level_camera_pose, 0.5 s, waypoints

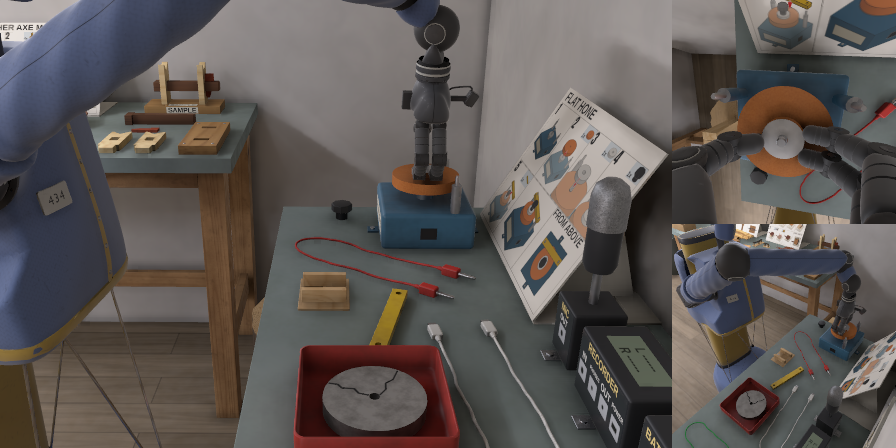R 166 414 1230, -2 99 12, -1 12 -99, 42, tips 0 -35 160, 15 31 161, -15 28 160. Base. Camera 538, 0 39 92, 100 0 0
R541603558498599512499512401042t500500500i500500500m500500500 B500500500

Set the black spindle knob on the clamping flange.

R541598558498599512499512401052t500497502i500507503m500509503
